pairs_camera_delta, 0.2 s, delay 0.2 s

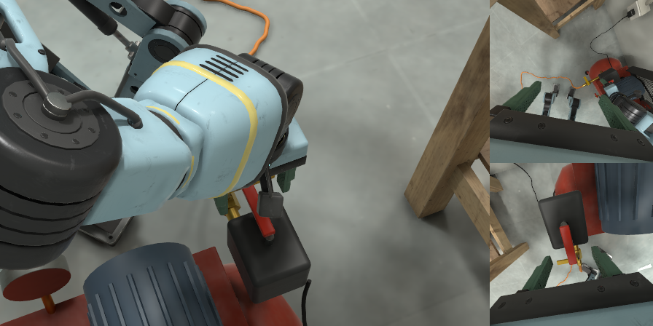R 10 38 862, -2 50 87, -92 33 -20, 74. L 171 -266 685, -2 50 86, -39 79 -47, 110. Camera 1374, 2 -50 -86

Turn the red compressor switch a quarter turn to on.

R: position x=-7 y=-42 z=-66 rotation rx=+0.1 ry=-0.3 rz=+0.2 grip=+36 | L: position x=+0 y=+0 z=+0
